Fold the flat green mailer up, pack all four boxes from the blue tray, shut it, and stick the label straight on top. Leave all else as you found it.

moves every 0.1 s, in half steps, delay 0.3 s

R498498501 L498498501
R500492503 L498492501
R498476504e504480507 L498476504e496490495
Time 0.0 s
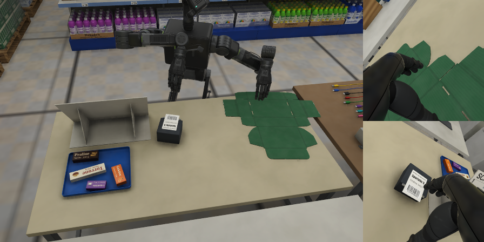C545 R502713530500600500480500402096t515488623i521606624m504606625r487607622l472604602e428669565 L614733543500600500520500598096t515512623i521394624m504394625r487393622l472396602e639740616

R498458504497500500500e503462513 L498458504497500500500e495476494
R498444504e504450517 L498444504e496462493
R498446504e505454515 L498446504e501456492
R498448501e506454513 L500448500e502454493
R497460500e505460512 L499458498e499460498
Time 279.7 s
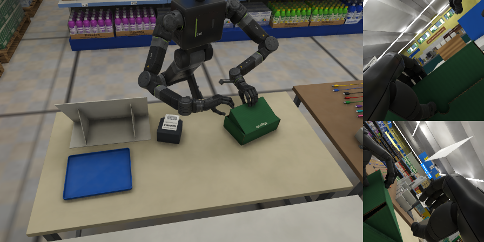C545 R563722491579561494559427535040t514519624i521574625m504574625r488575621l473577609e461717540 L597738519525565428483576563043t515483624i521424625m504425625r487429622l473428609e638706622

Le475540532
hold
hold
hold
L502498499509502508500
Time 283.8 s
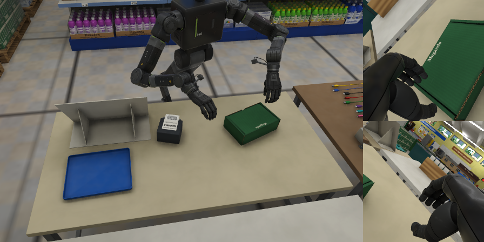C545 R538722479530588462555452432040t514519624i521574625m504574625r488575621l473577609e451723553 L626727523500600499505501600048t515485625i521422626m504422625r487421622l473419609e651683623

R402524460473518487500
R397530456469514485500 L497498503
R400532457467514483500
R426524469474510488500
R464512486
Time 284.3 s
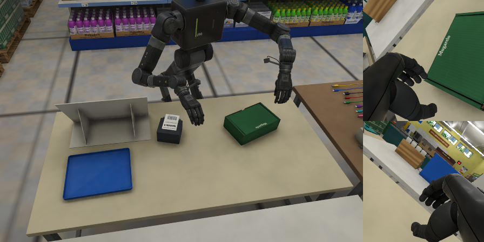C545 R520726469526581447536441428040t514519624i521574625m504574625r488575621l473577609e444726566 L633725521500600500512500599048t515485625i521422626m504422625r487421622l473419609e651682622

hold
R501498502500502500500
hold
hold
hold
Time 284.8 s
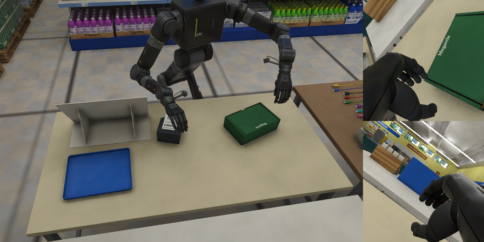C545 R507730463528571435528429435040t514519624i521574625m504574625r488575621l473577609e444728573 L633726522500600500512500599048t515485625i521422626m504422625r487421622l473419609e651682622

hold
R501498502
L501500502
hold
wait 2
B500503497
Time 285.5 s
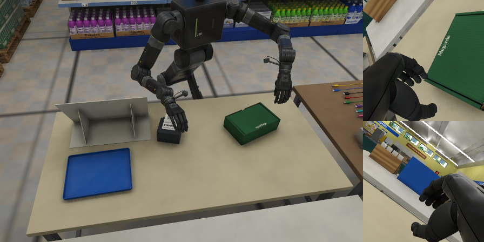C545 R508730463528571435528429435040t514519624i521574625m504574625r488575621l473577609e444728573 L634726522500600500512500599048t515485625i521422626m504422625r487421622l473419609e651682622

B499511488
L503498503 B498523476
B497534464
B496545454
B496553446
B497559439
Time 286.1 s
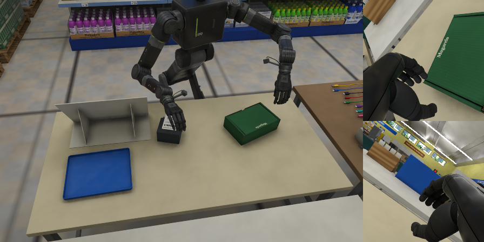C545 R504731467525571434524430433040t514519624i521574625m504574625r488575621l473577609e448729584 L633726520500600500517500599048t515485625i521422626m504422625r487421622l473419609e657682620

B497563435
B497566431
B497566431
B497563434
B496560437
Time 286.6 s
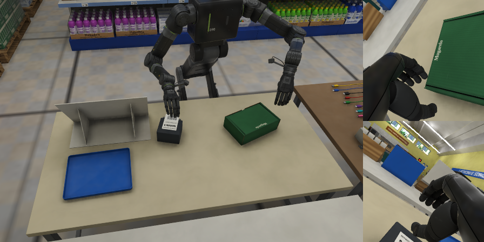C545 R497730493510571430510429430040t514519624i521574625m504574625r488575621l473577609e467728620 L634726516500600500537500593048t515485625i521422626m504422625r487421622l473419609e680682607

B497553445
B497547452
B497536463
B498525474
B499513486
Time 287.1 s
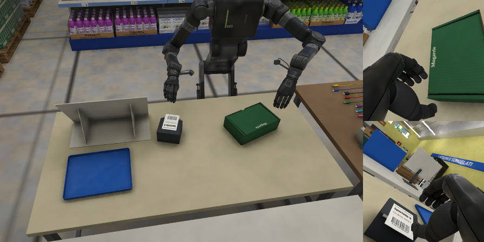C545 R495730520493571429494429430040t514519624i521574625m504574625r488575621l473577609e493728649 L634726512500600500558500582048t515485625i521422626m504422625r487421622l473419609e697682590

hold
hold
hold
hold
hold
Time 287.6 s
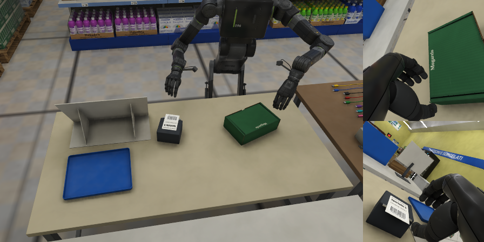C545 R495730527489571430489429430040t514519624i521574625m504574625r488575621l473577609e500728655 L633726510500600500563500578048t515485625i521422626m504422625r487421622l473419609e701682586

hold
hold
hold
R501518489491500502500t501502501i500499501m500497500r500497500l500498500
R502536477484498503500t501504501i500496501m500495500r500495500l500496500
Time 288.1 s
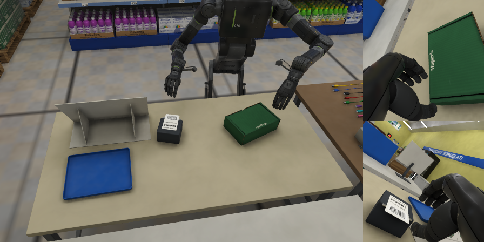C545 R495730527489571430489429430040t514519624i521574625m504574625r488575621l473577609e500728655 L633726510500600500563500578048t515485625i521422626m504422625r487421622l473419609e701682586

R505548472480498504500t500505500m500495500l500496500
R501546470477498504500t500506500i500493500m500495500r500495500l500496500
R497554460471498503500t500505500i500493500m500495500r500495500l500495500
R492558451467500505500t500505500i500493500m500495500r500495500l500495500
R494544450477500504500t500505500i500493500m500495500r500495500l500495500
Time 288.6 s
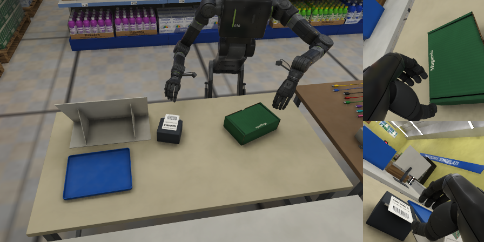C545 R496737522488562423491422438032t515523625i521571626m504569625r488570621l473573609e509733651 L633726510500600500563500578048t515485625i521422626m504422625r487421622l473419609e701682586

R495524451t500505500i500493500m500495500r500495500l500495500
R493506461t500505500i500493500m500495500r500495500l500495500
R495502470t500505500i500493500m500495500r500495500l500495500
R497498484t500505500i500492499m500494500r500495500l500495500
Rt500505500m500494500r500495500l500495500
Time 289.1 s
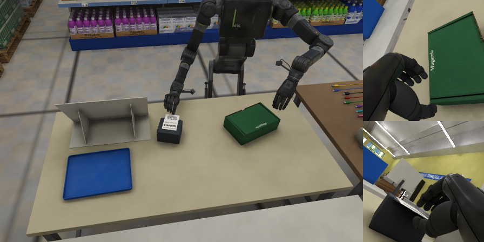C545 R494748509488547413493412454014t515531625i521559626m504561625r488562621l473565609e517735636 L633726510500600500563500578048t515485625i521422626m504422625r487421622l473419609e701682586

Rt500506500i500497500m500494500r500495500l500494500
Rt500506500m500495500r500495500l500494500
Rt500505498i500495498m500499499r500492500l500491500
Rt501510496i500492497m501498498
Rt501514494i499490496m501497497
